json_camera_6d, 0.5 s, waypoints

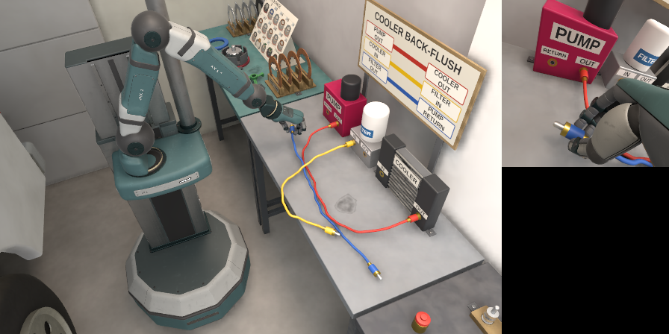R 148 -132 1345, 12 46 88, 99 2 -15, 11, tips 15 31 124, 21 58 125, 4 57 125. Base. Camera 1696, -10 -70 -71
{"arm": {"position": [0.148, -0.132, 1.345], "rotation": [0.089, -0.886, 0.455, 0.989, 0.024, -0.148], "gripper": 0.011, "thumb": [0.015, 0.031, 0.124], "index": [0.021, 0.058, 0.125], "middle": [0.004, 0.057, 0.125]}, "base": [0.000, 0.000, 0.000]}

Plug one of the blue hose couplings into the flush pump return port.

{"arm": {"position": [0.182, -0.179, 1.356], "rotation": [0.538, -0.825, 0.174, 0.842, 0.518, -0.149], "gripper": 0.000, "thumb": [0.017, 0.050, 0.118], "index": [0.020, 0.046, 0.120], "middle": [0.004, 0.051, 0.123]}, "base": [0.000, 0.000, 0.000]}
